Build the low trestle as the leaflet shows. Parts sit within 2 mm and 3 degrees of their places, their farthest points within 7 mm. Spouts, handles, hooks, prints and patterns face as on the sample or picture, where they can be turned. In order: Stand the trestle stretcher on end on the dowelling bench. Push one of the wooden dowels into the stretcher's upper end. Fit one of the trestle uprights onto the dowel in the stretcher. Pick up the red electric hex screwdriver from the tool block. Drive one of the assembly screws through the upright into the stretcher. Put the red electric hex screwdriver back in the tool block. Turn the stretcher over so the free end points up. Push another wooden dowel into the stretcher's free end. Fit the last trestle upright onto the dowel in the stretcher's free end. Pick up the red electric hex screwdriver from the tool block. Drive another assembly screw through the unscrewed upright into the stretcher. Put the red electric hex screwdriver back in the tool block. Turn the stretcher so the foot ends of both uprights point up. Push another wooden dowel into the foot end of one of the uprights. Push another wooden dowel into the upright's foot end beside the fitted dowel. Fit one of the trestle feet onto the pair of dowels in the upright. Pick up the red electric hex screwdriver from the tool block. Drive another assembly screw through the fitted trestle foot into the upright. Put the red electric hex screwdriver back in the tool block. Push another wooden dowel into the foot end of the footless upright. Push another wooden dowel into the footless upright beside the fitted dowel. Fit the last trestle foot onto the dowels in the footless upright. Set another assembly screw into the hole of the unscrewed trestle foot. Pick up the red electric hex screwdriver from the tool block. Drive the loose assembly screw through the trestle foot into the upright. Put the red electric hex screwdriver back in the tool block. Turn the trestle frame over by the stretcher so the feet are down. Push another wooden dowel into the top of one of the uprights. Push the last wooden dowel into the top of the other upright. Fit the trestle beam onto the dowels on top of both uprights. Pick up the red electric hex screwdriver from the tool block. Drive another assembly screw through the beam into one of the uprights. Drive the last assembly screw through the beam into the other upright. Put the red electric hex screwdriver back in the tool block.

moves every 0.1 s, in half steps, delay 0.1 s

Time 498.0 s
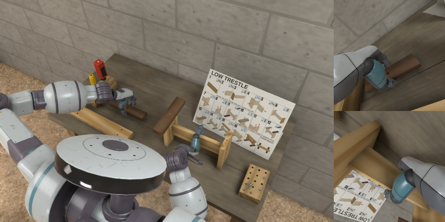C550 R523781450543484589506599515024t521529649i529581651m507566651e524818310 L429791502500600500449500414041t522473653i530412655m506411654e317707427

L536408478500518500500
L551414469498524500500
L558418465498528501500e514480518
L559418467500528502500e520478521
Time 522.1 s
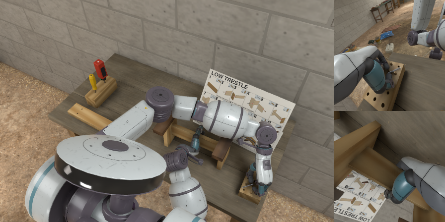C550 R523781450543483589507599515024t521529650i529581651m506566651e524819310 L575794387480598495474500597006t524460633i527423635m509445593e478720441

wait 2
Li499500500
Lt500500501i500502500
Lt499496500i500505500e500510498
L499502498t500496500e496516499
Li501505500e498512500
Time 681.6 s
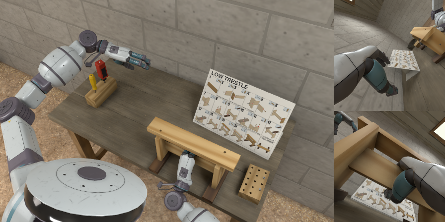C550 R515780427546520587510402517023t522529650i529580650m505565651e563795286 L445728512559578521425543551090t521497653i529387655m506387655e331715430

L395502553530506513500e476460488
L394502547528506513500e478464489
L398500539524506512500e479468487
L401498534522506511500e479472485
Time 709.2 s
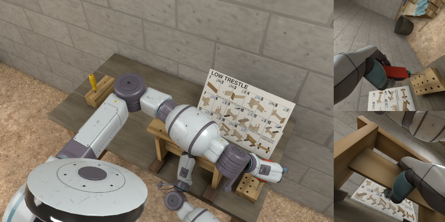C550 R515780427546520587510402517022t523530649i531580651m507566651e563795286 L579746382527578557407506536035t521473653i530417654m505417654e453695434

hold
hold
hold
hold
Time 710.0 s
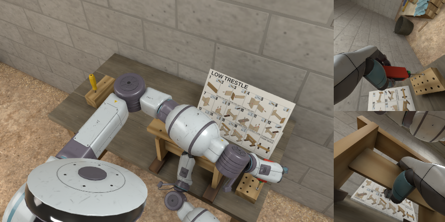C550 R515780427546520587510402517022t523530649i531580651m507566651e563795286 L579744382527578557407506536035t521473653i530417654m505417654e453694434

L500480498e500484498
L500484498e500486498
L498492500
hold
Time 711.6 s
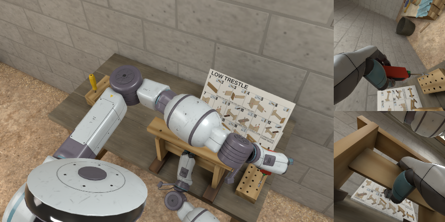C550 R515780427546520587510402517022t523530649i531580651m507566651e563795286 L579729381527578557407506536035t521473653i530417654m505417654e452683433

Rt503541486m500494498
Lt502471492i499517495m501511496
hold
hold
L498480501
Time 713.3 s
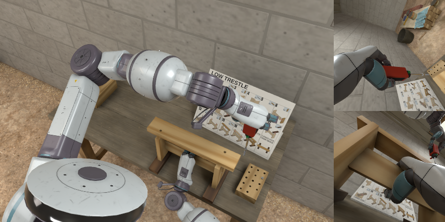C550 R515780427546520587510402517022t522530649i531580651m506566651e563795286 L553682395538578551415507552035t521473653i530417654m505417654e418665441

L424504541500506502500e417526521
L453520524500504502500e445526516
L484530508e479524509
L500524500e495512505
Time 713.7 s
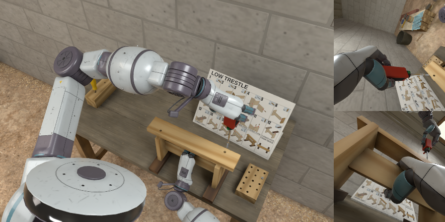C550 R515780427545520587510402517022t522530649i531580651m506566651e563795286 L542686401539578549417507555035t521473653i530417654m505417654e406671445

hold
hold
hold
hold
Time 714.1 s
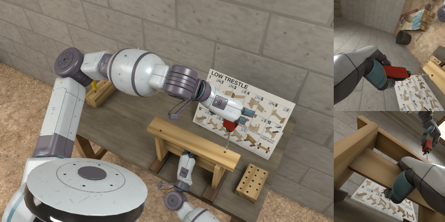C550 R515780427545520587510402517022t522530649i531580651m506566651e563795286 L542686401539578549417507555035t521473653i530417654m505417654e406671445

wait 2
L498510500
L498522501
L497524503
L498518501
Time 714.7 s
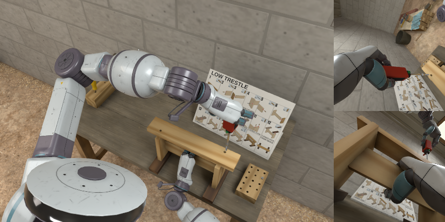C550 R515780427545520587510402517022t522530649i531580651m506566651e563795286 L542690401539578549417507555035t521473653i530417654m505417654e405673445

L498514500
L498510500
L498506500
hold
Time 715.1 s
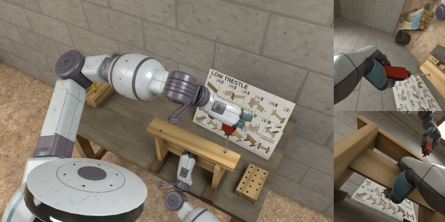C550 R515780427545520587510402517022t522530649i531580651m506566651e563795286 L542693401539578549417507555035t521473653i530417654m505417654e405675446

hold
hold
L500502498
L500508500
L500512500
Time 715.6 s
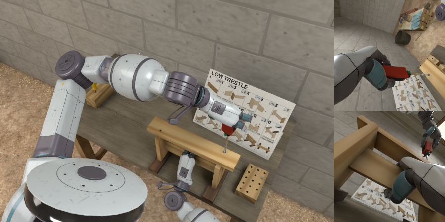C550 R515780427545520587510402517022t522530649i531580651m506566651e563795286 L542694401539578549417507555035t521473653i530417654m505417654e405676446

L498510500
Le496496499
Lt501471492
hold
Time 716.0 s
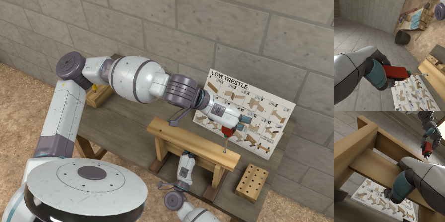C550 R515780427545520587510402517022t522530649i531580651m506566651e563795286 L542696401539578549417507555035t521473653i530417654m505417654e405676446

hold
L500508500t502466490i499521494m502513496
L500518500t504459485i499526491m502515494
L500522500t504458485m502516494
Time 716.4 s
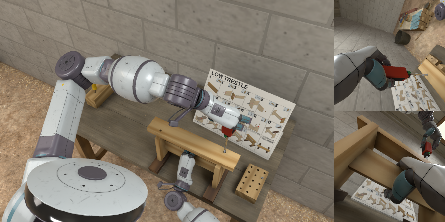C550 R515780427545520587510402517022t522530649i531580651m506566651e563795286 L542697401539578549417507555035t520472653i531418654m505416654e405677446

L498520500t504458485i498527490
L498514500
hold
L501514502
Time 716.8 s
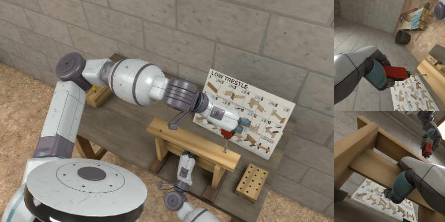C550 R515780427545520587510402517022t522530649i531580651m506566651e563795286 L542699401539578549417507555035t519472653i529417654m505416654e404678447

hold
L501514502
L501514502500502502500
hold
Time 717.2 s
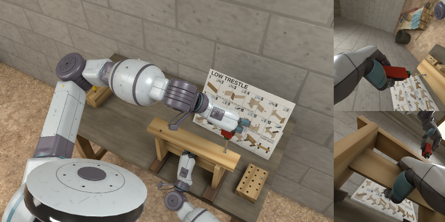C550 R515780427545520587510402517022t522530649i531580651m506566651e563795286 L542699401539578549417507555035t520472653i529417654m505416654e404679447

L500514502
hold
hold
L502512500
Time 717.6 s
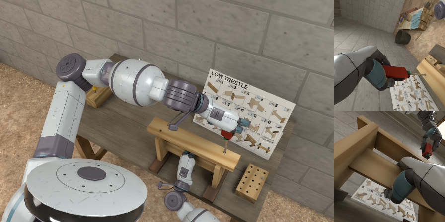C550 R515780427545520587510402517022t522530649i531580651m506566651e563795286 L542700401539578549416507554035t520472653i529417654m505416654e404679447

L502512500
hold
L500512500
hold
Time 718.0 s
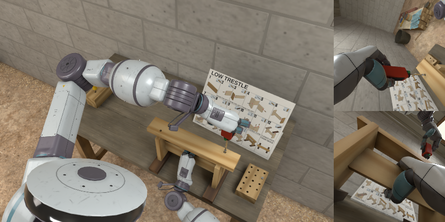C550 R515780427545520587510402517022t522530649i531580651m506566651e563795286 L542700401539578549416507554035t521471653i529417654m505416654e405679447

hold
L501510502
L502510500
L500510500
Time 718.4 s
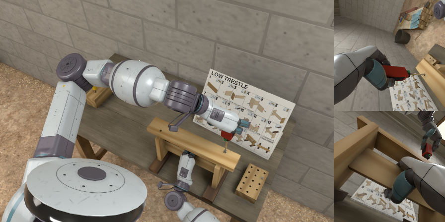C550 R515780427545520587510402517022t522530649i531580651m506566651e563795286 L542701401538578550416507554034t522471653i529416655m505416654e405679447

L500510500
hold
L502510500
hold
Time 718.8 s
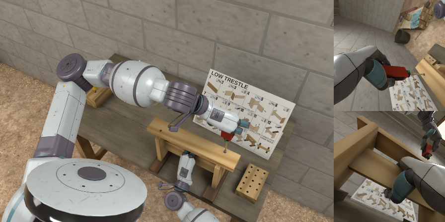C550 R515780427545520587510402517022t522530649i531580651m506566651e563795286 L542701401538578550416507554034t522471653i529416655m505416655e405679447

hold
L500508500
L500508498
L500508498
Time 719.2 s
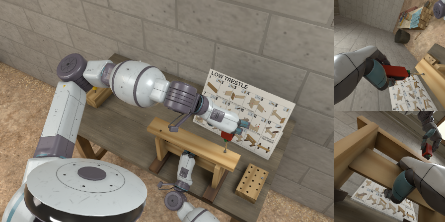C550 R515780427545520587510402517022t522530649i531580651m506566651e563795286 L541702402538578550416506553034t523470653i529415655m505416655e405679447

L502508499t500460486i500530489m502518493
L502508500
L502508500
L500508500
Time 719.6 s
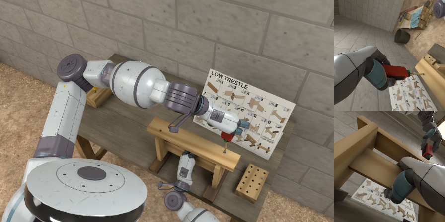C550 R515780427545520587510402517022t522530649i531580651m506566651e563795286 L542702402538578550416506553034t523470653i530415655m505416655e405680447

L500508498t499461486
L500508498
L502508499
hold
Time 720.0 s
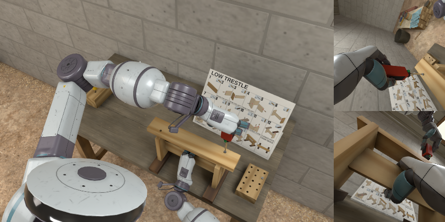C550 R515780427545520587510402517022t522530649i531580651m506566651e563795286 L542703401538578550416506553034t524470653i530415655m505416655e405680447

L500508498t498461486
L500510498
hold
hold
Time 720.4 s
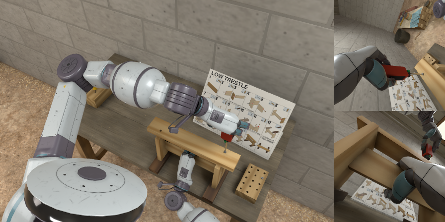C550 R515780427545519587510402517022t522530649i531580651m506566651e563795286 L542703401538578550416507553034t523470653i530415655m505416655e405680447

L502510500
Lt497461486m502518492
L500510500
hold
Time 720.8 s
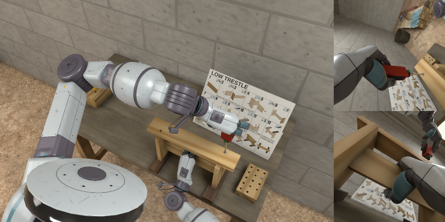C550 R515780427545520587510402517022t522530649i531580651m506566651e563795286 L542703401538578550416507553034t523470653i530415655m505416655e405680447

hold
L502510499
L502512499t496461486
hold
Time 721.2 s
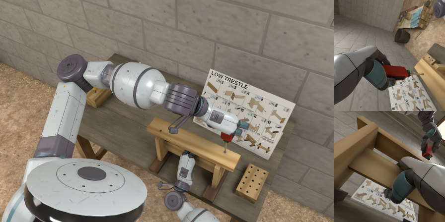C550 R515780427545520587510402517022t522530649i531580651m506566651e563795286 L541703401538578550415507553034t523470652i530415655m504416655e405681447

hold
L502512500
hold
L500512500
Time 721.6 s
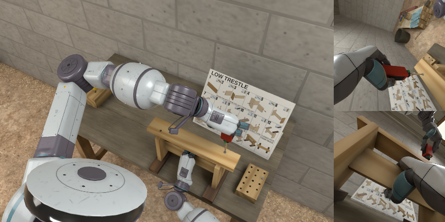C550 R515780427545519587510402517022t522530649i531580651m506566651e563795286 L542704401538578550415507553034t523470652i529415655m504416655e405681447

Lt495461486m503519492
L502514500
hold
hold
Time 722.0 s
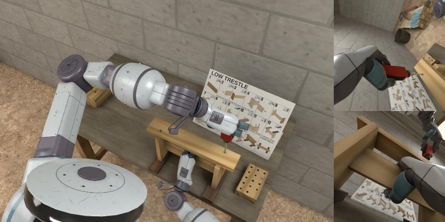C550 R515780427545519587510402517022t522530649i531580651m506566651e563795286 L542704401538578550416507553034t521471652i530416655m505416655e405681447

L499514504
hold
L500514502
L501516502
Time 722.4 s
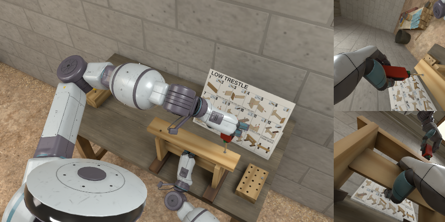C550 R515780427545519587510402517022t522530649i531580651m506566651e563795286 L541704401539578549416508554034t520471653i530417654m505416655e404682447

L501516502
hold
L501518502
hold
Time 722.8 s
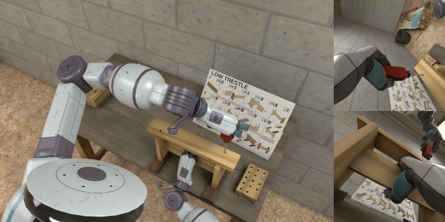C550 R515780427545519587510402517022t522530649i531580651m506566651e563795286 L541704401539578549416508554034t520471652i530416654m505416655e404682447

hold
hold
L500518502
hold
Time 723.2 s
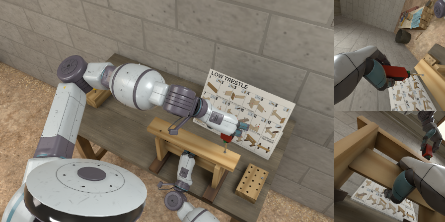C550 R515780427545519587510402517022t522530649i531580651m506566651e563795286 L541704401539578550416508553034t520471652i529416654m505416655e404682447

L501518502
hold
hold
Lt499461486
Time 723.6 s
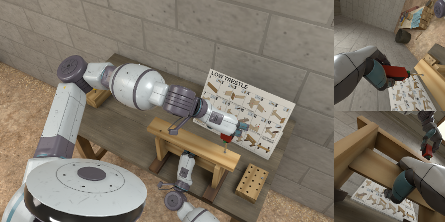C550 R515780427545519587510402517022t522530649i531580651m506566651e563795286 L541704401539578550416508553034t520471653i529416654m505416655e404682447

hold
hold
hold
hold
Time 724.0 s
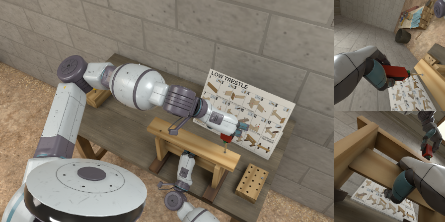C550 R515780427545519587510402517022t522530649i531580651m506566651e563795286 L541704401538578550415508553034t522471652i529416655m505416655e404682447

hold
hold
hold
hold
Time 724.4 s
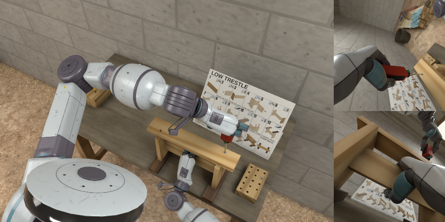C550 R515780427545519587510402517022t522530649i531580651m506566651e563795286 L541705401538578550416507553035t521471652i528416655m507416655e404682447

hold
L501512502
Le496500501
hold
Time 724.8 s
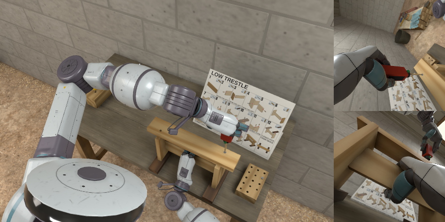C550 R515780427545519587510402517022t522530649i531580651m506566651e563795286 L542705401539578550416508554035t521471652i528416655m507416654e404682447

hold
hold
hold
L502514500
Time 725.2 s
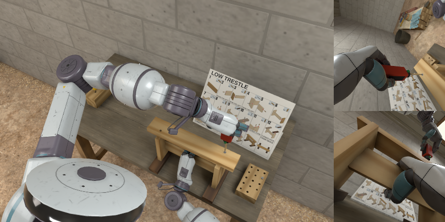C550 R515780427545519587510402517022t522530649i531580651m506566651e563795286 L541705401539578550416508554035t521471652i528416655m507416654e404681447

hold
hold
hold
Lt495461487m500518492
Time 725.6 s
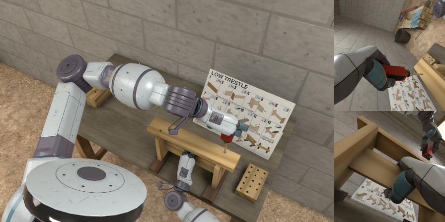C550 R515780427545519587510402517022t522530649i531580651m506566651e563795286 L541705401538578550415507553035t523471652i528415655m507416655e404681447

hold
hold
Lt492463488i502533488
hold
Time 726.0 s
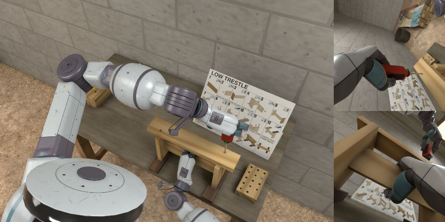C550 R515780427545519587510402517022t522530649i531580651m506566651e563795286 L541705402537578551415506552034t524470652i527414655m505416655e405680447

L502510499498508500500
L502504499498506500500
L504502499498502500500
L504502499500496498500t491463488
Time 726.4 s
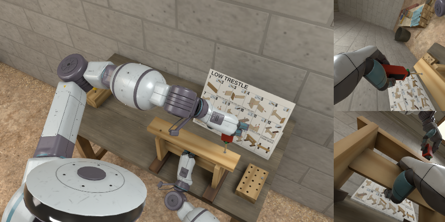C550 R515780427545520587510402517022t522530649i531580651m506566651e563795286 L541704402535578551413506550035t524470652i528414655m506416655e406679447

L503502497500492498500
L503502497500490500500
L503500497500488500500t492461487i501531489
L502500499500486498500
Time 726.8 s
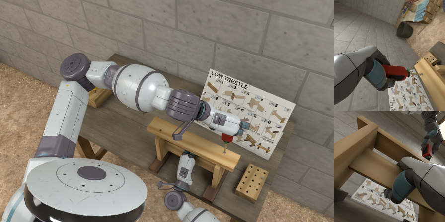C550 R515780427546520587510402517022t522530649i531580651m506566651e562795286 L542705401529578555408507538035t521472653i528417655m506417654e410677446

L502500499500486498500
L500500498500490500500t495459486i501527490e512484495
L500500498501494502500e509486496
Le504496499
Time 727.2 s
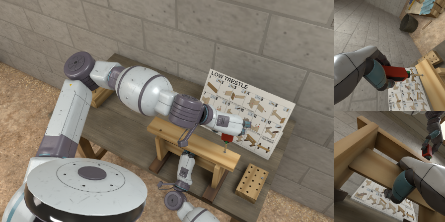C550 R515780427546520587510402517022t522530649i531580651m506566651e562795286 L542705401524578557405508529035t518474653i530419654m506417654e413675445

Lt497457485
hold
hold
L500500500501498502500t497461488i499522492m500515494
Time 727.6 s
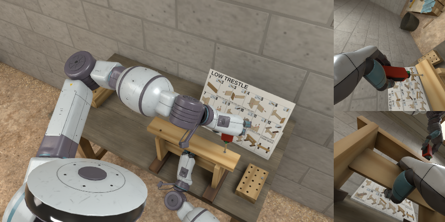C550 R515780427546520587510402517022t522530649i531580651m506566651e563795286 L542705401524578558404508528035t518474653i530419654m506417653e413676445

L500500500501492502500t497464489i499521493m500514494
L500500500501490502500t497466490i500519494m500513495
L500500500501490502500t498467491i501518494
L500496500501490502500t498468492i500517495m501512496
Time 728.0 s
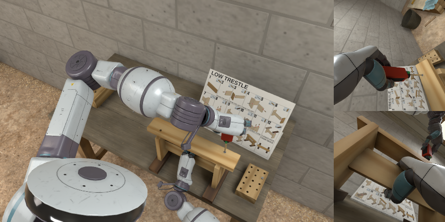C550 R515780427546520587510402517022t522530649i531580651m506566651e562795286 L542705401520578559403508522036t517474653i529419654m506417653e416674444

L500494500t499469492i500516495
L500490500501498502500
L498486500i500515495m500511496
hold
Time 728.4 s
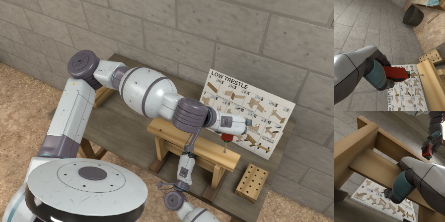C550 R515780427546520587510402517022t522530649i531580651m506566651e562795286 L542704402518578559402508519036t517475653i530420654m507417653e417673444

L500494498t502470493
L500496498502500500500t505470493i499514496
hold
L500496498t507470493
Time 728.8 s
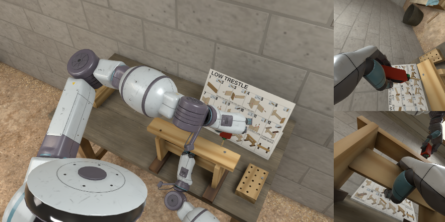C550 R515780427546520587510402517022t522530649i531580651m506566651e563795286 L542703402517578560402507519035t513474653i530420654m506417654e417672443

L502480499e499482496
L511464496500498500500
L542468487500498498500t507470493
L575486477501496494500
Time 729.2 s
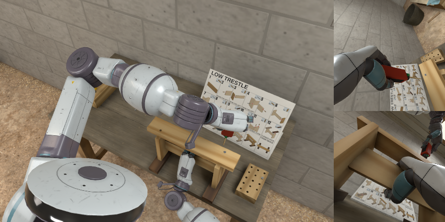C550 R515780427546520587510402517022t522530649i531580651m506566651e563795286 L544698401517578560402507518035t515474653i530419654m506417653e421669441

L594504475502496492500e589498474
L597518474504496493500e589502472
L581542478504494491500e577518477
L564568480502494490500e565540485
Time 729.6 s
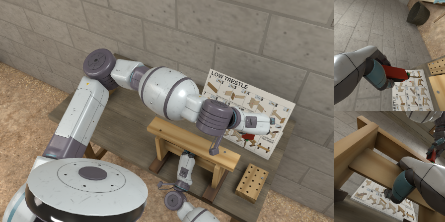C550 R515780427546520587510402517022t522530649i531580651m506566651e562795286 L564700396518576562402512515035t518474653i530419654m506417653e440669436

L544590488502496490500t506470492i500516495m500511496e547556495
L530598493504496491500e533562502
L522604493504496493500e528562503
L519600490502496492500e525562500
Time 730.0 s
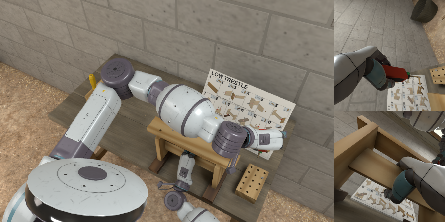C550 R515780427546520587510402517022t522530649i531580651m506566651e563795286 L574722394521573565402518510035t519474653i530419654m506418653e449682435

L514590493501498494500e521562499
L511570496501498494500e515544497
L503556497e506534501
L501534496e501522502
